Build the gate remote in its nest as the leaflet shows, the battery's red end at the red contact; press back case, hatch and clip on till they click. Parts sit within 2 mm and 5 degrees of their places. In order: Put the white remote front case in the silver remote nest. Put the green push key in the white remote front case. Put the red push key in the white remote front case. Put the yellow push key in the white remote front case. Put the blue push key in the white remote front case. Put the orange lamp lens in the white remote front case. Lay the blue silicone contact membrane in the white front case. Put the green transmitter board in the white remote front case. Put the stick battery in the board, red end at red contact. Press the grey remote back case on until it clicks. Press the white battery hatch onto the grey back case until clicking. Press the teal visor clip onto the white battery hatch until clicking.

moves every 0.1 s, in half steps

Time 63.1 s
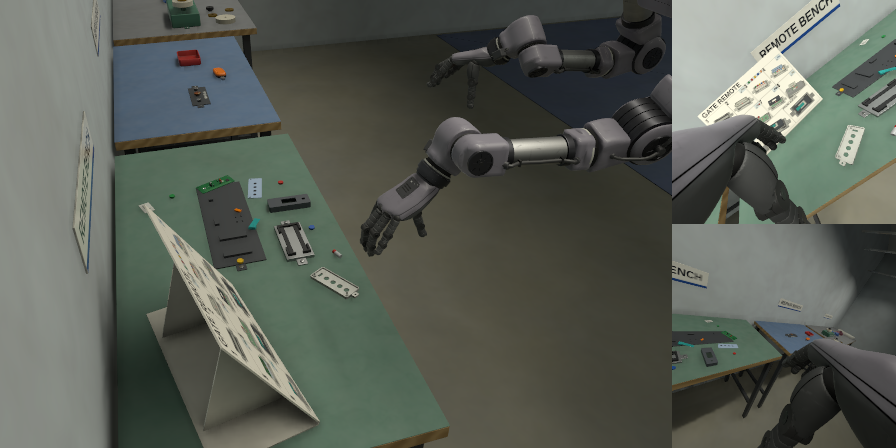C534 R573642604469595496427478564096t515488623i526605624m505606625r484606622l460602603e685616609 L530666483500600500595500531096t515512623i526395624m505394625r484394622l460398603e635612487

hold
Rm500498500
Rm500481499r501490501l500498501
Rm500456485r504458494l505476507
Rm500445462r505437467l511447495
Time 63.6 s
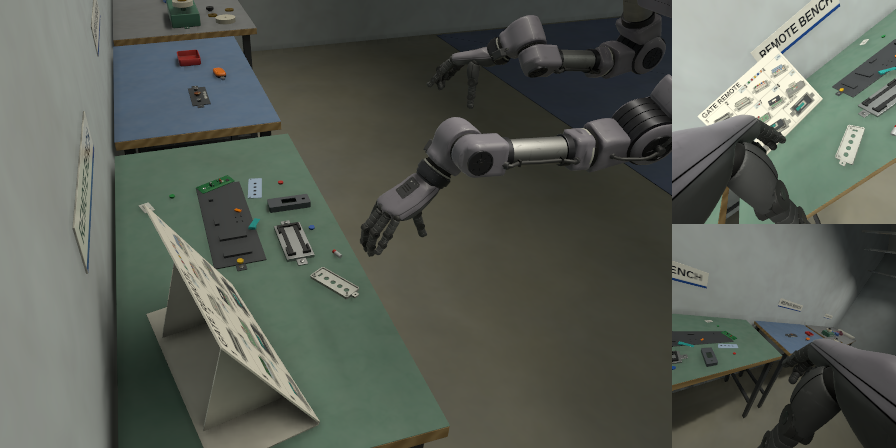C534 R573642604469595496427478564086t515488623i526605624m505572617r487577620l464587609e685616609 L530666483500600500595500531096t515512623i526395624m505394625r484394622l460398603e635612487

Ri500499500m500459456r503449447l512440467
Rm500482469r501478457l507462454
Rr500496479l502490466
Ri500501500m500499494r500499493l499501485
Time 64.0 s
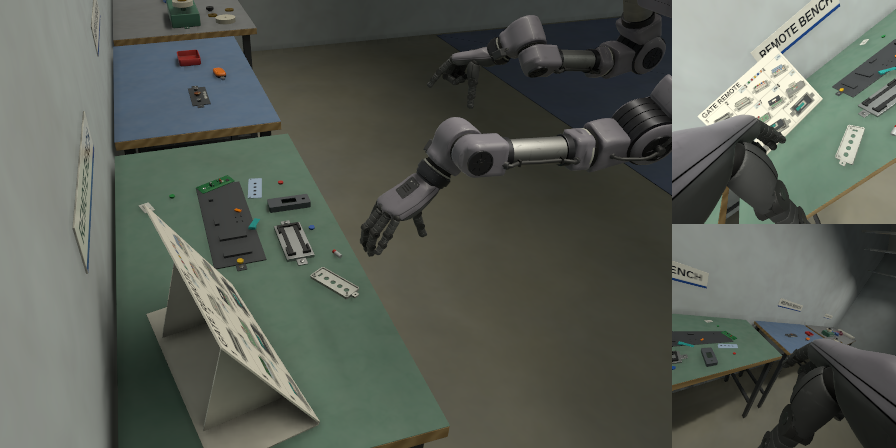C534 R573642604469595496427478564071t515488623i526604625m505543579r489540571l473537565e685616609 L530666483500600500595500531096t515512623i526395624m505394625r484394622l460398603e635612487

Ri500499501m500500495r500500495l500501494
R500488500t500503501i499492501l500500496
R498468500t500507501i499488501
R477464494500498502500t500510501i499488500
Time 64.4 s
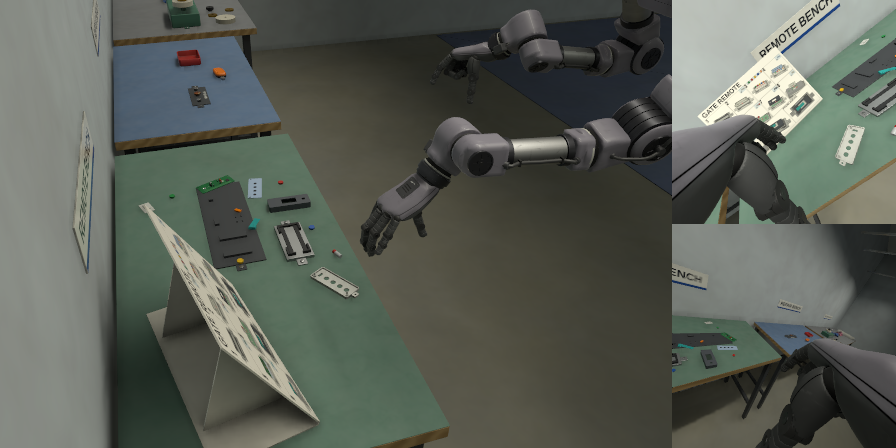C534 R573638604469595496427478564061t515493624i525595626m505544574r489540566l473538560e684616609 L530666483500600500595500531096t515512623i526395624m505394625r484394622l460398603e635612487

R445476487503498504500t500511500i499490495
R413490478503496504500t500510498i499490491
R394496473503494506500t500511493i500493491
R386490472505494505500t500511489i500496493
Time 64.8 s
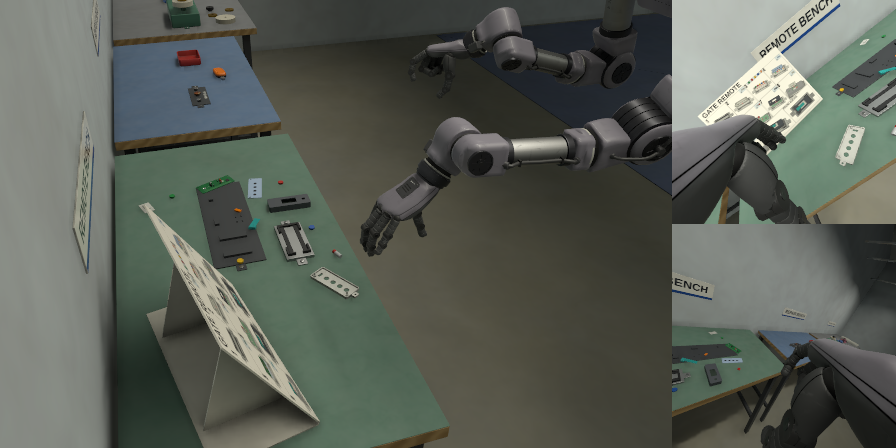C534 R554636599466594497425474561040t515507620i524582617m505544574r489540566l473538560e667623604 L530666483500600500595500531096t515512623i526395624m505394625r484394622l460398603e635612487

R390478472505496505500t500505493i500496494
R392462471503496508500t500504493
R400450474503494508500t500503500i500496499
R402436474503494506500t500511499i499490498m500500497r500500497l500500498
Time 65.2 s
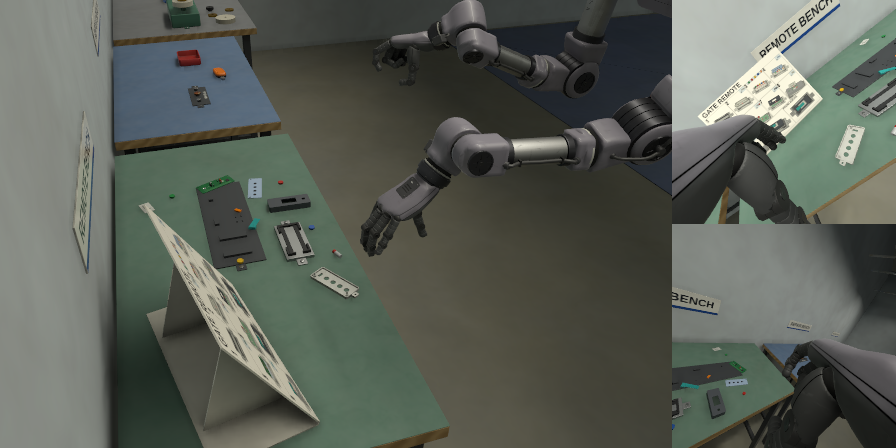C534 R531627593462592498424470557032t515514613i524577612m505544574r489540566l473538560e643626595 L530666483500600500595500531096t515512623i526395624m505394625r484394622l460398603e635612487

R409430475503494506500t500501499i500501500m500500501r500500499l500499500
R413424476503494506500t500504498i500497498m500500499r500500499l500500499
R415420478503494506500t500497495i500505498m500500502r500500502l500500501
R421416479503494506500t500497498i500503500
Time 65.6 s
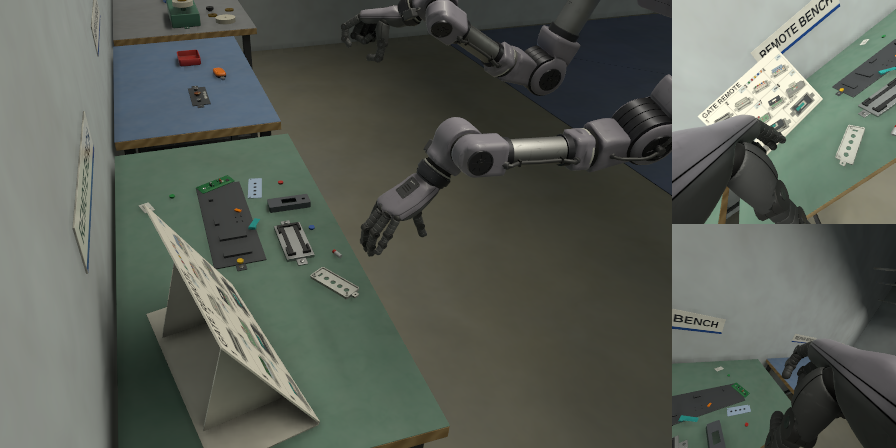C534 R512610588459591499423466553028t515517610i524576610m505543574r489540566l473538559e620622588 L530666483500600500595500531096t515512623i526395624m505394625r484394622l460398603e635612487

R425410478503494506500m500500501r500500501
R432404479503494506500
R438402482501494506500
R447406484501494506500
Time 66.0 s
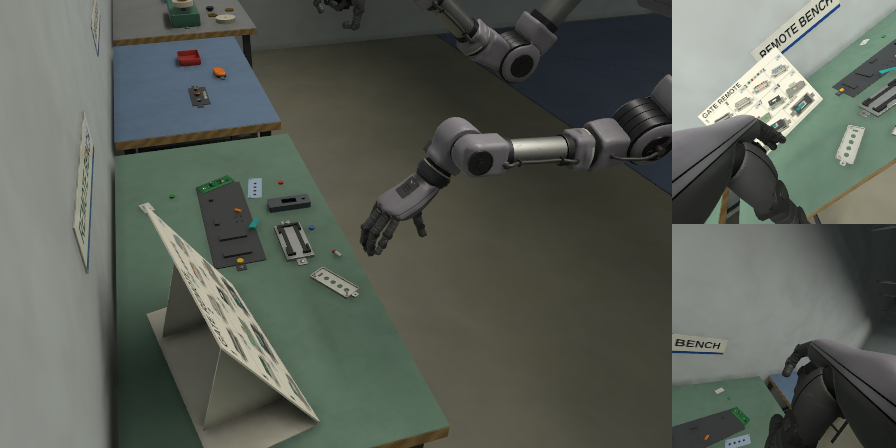C534 R497590584455589498422462549032t515514610i524578611m505543574r489540566l473538559e601611582 L530666483500600500595500531096t515512623i526395624m505394625r484394622l460398603e635612487

R453408487503496506500
R462422488503496504500
R472436490503496504500
R481448493501496504500
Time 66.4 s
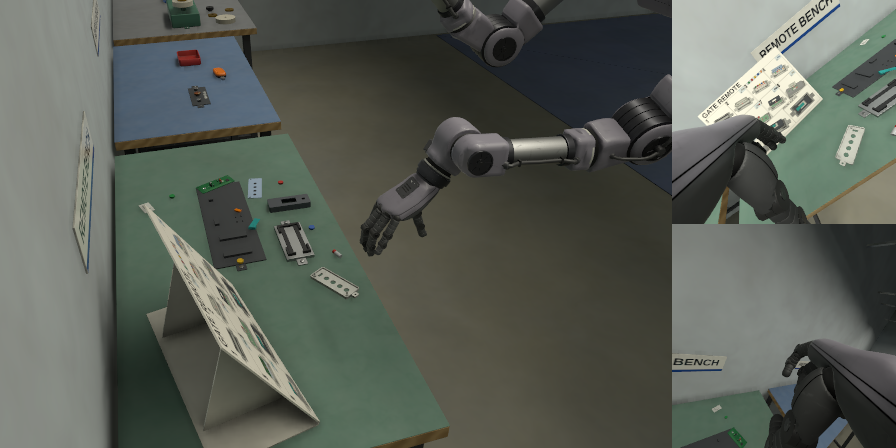C534 R490574581453588498421459546032t515514610i524578611m505543574r489540566l473538559e589601577 L530666483500600500595500531096t515512623i526395624m505394625r484394622l460398603e635612487

R487462496
R492478499
hold
hold
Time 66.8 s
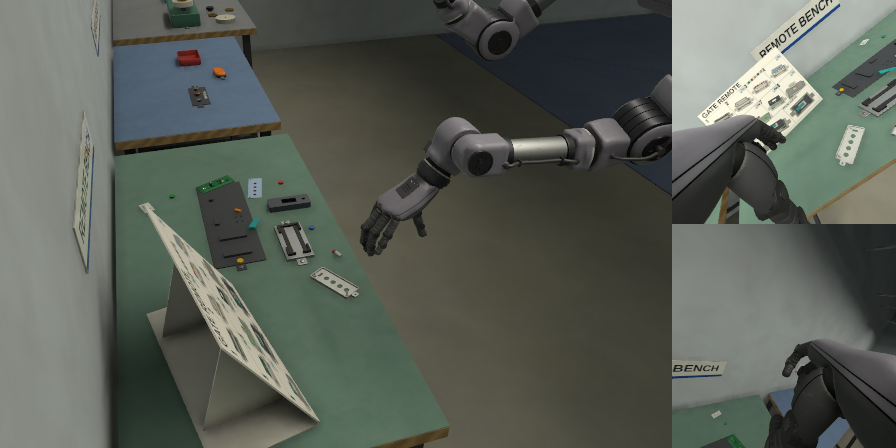C534 R488570581453588498421459546032t515514610i524578611m505543574r489540566l473538559e585597576 L530666483500600500595500531096t515512623i526395624m505394625r484394622l460398603e635612487

hold
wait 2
B498496504
B495491511
B491484519
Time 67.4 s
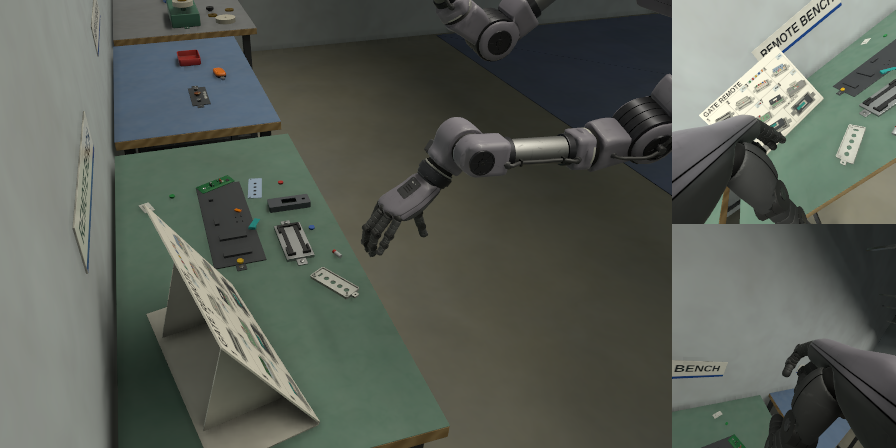C534 R488570580452588497421459545032t515514610i524578611m505543574r489540566l473538559e585597577 L531666483500600500595500532096t515512623i526395624m505394625r484394622l460398603e636612488

B487478527
B484472535
B482466541
B479460548
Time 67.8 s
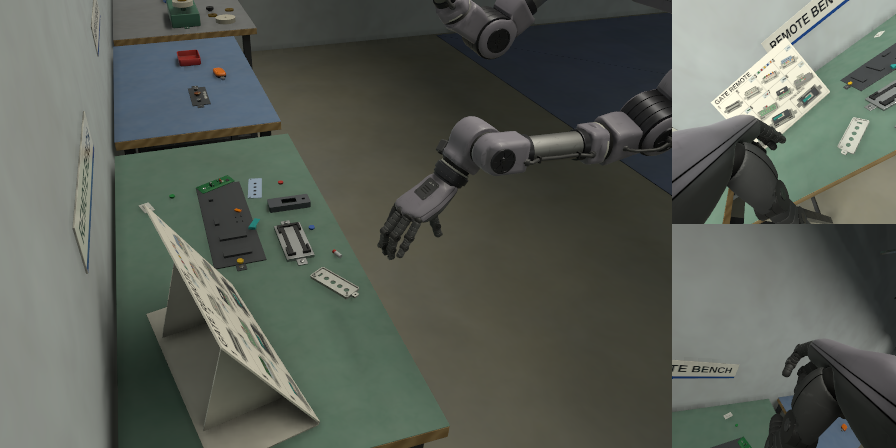C534 R487570574453588492417459537032t515514610i524578611m505543574r489540566l473538559e584597581 L540666481500600500591500542096t515512623i526395624m505394625r484394622l460398603e644612497

B476456553
B474451559
B472446564
B472443566
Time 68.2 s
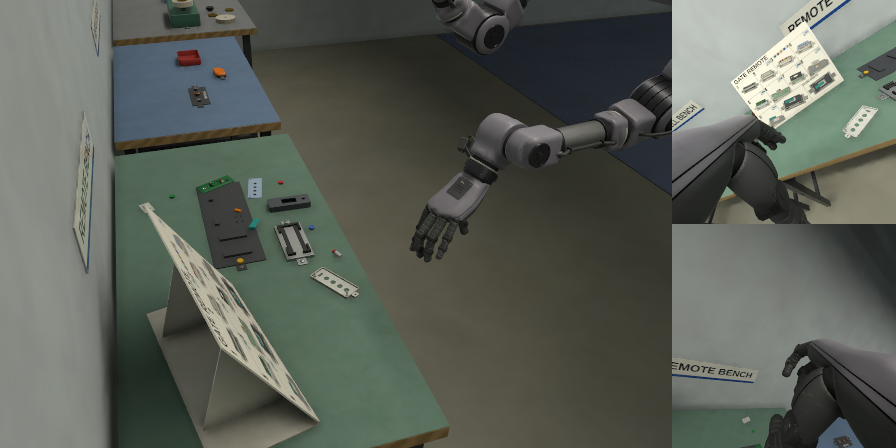C534 R487570564455588485412459522032t515514610i524578611m505543574r489540566l473538559e581597587 L555666482500600500582500557096t515512623i526395624m505394625r484394622l460398603e654612516

B471441569
B469438574
B468437576
B467435577
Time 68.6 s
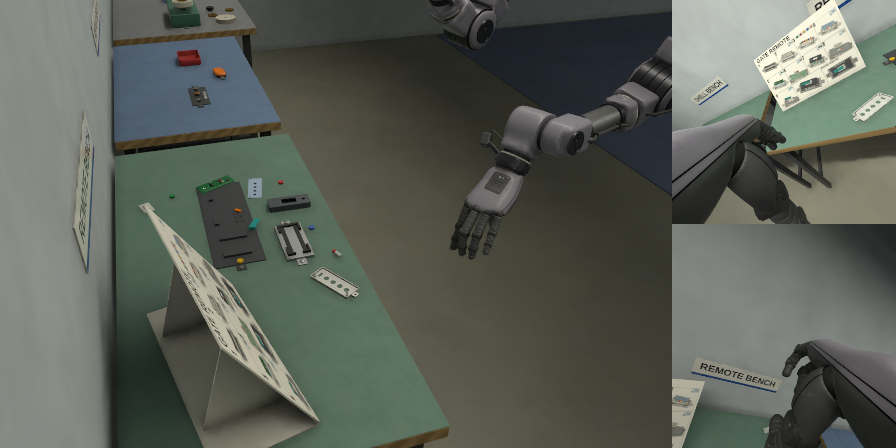C534 R489570552460588475409459502032t515514610i524578611m505543574r489540566l473538559e576597595 L573666486500600500568500573096t515512623i526395624m505394625r484394622l460398603e663612541

B468435577
B468434578
B468435578
B468438574
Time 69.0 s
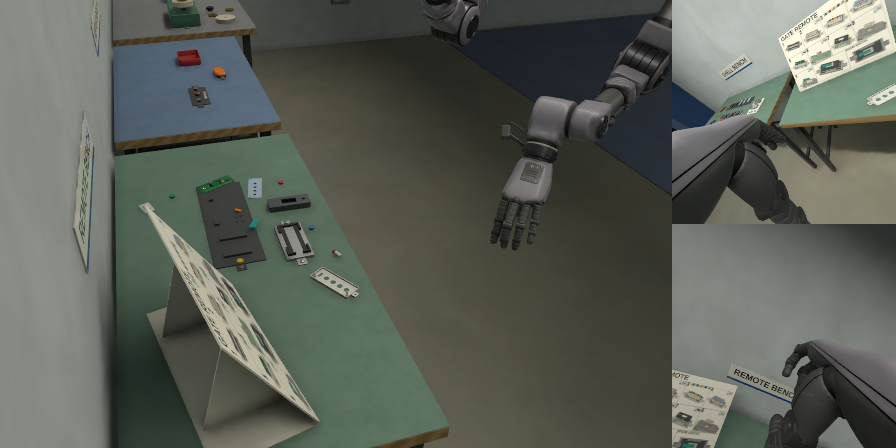C534 R493570539466588467411459481032t515514610i524578611m505543574r489540566l473538559e568597601 L590666495500600500549500587096t515512623i526395624m505394625r484394622l460398603e666612569

B469440571
B470441570
B472445566
B475450559
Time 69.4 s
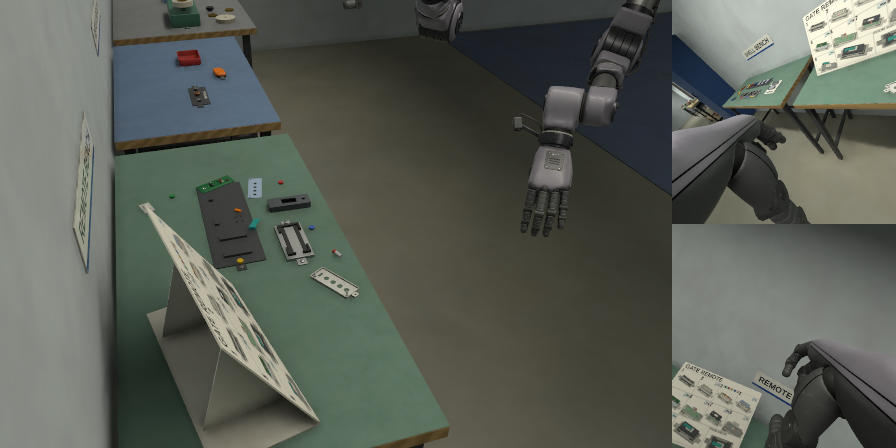C534 R500570530474588460417459463032t515514610i524578611m505543574r489540566l473538559e561597606 L604667506500600500531500595096t515512623i526395624m505394625r484394622l460398603e663612594

B476454555
B478459549
B481465542
B484471536
